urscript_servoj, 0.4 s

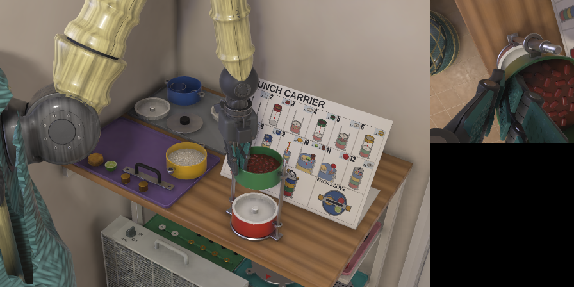R joints 161 28 -61 139 29 -7 83, 247 -606 1078, 0 -3 -100, 8 -100 3, 8. Torso joints 816. Base. Camera -882 -269 1985, 79 -20 -59, -23 -97 2
servoj([2.8097, 0.4868, -1.0655, 2.4241, 0.4983, -0.1299, 1.4422])
rq_move(237)
set_torso([0.816])
set_base([0.000, 0.000, 0.0000])

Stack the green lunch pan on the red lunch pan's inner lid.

servoj([2.7742, 0.7011, -1.0004, 2.3884, 0.5052, 0.0591, 1.4146])
rq_move(255)
set_base([0.000, 0.000, -0.0003])
